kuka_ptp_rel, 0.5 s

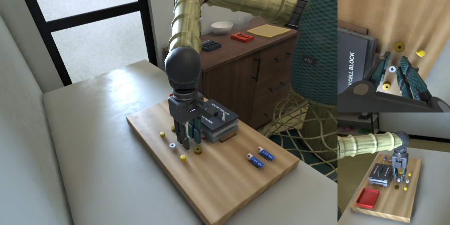R joints 111 7 67 76 -64 -77 -38, 808 155 56, 0 0 -100, 98 19 0, 28. Torso joints 477. Camera 982 591 504, -22 -77 -60, -93 35 -11

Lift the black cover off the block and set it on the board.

PTP_REL {A1 5.39, A2 2.51, A3 2.98, A4 3.48, A5 2.93, A6 -4.27, A7 1.46}
GRIP(34.2)
